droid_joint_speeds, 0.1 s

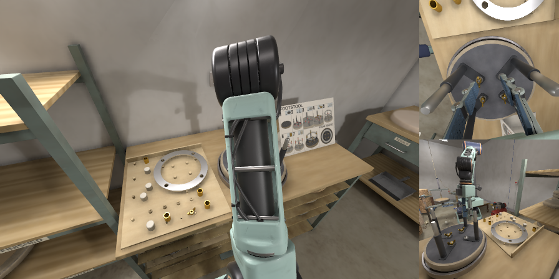R joints 2 29 -28 92 11 60 51, 509 -221 199, 1 -8 -100, 99 13 0, 53. Torso joints 351. Base. Camera 2 108 681, 75 -25 -61, -31 -95 0

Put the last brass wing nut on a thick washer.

[-0.20, -0.44, 0.26, 0.71, -0.26, -0.45, -0.77, 0.62, 0.000, 0.000, 0.000, 0.00]
